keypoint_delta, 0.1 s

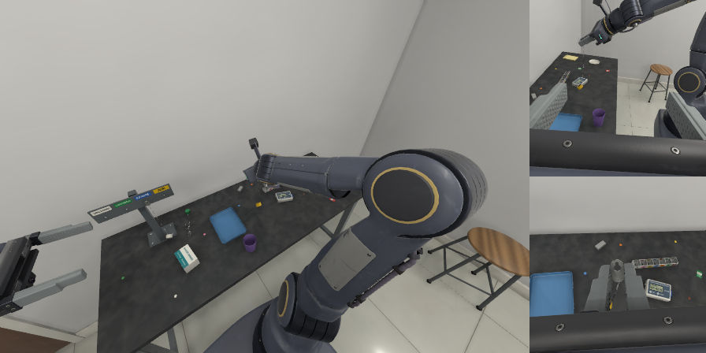R -34 426 541, -22 61 76, 86 -24 44, 14. L -355 327 167, 83 15 54, 55 -5 -83, 110. Base. Camera 780, 0 65 76, 100 0 0

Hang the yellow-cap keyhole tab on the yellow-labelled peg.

R454499473488492498465503487 L500500500500500500500500500 B500500500
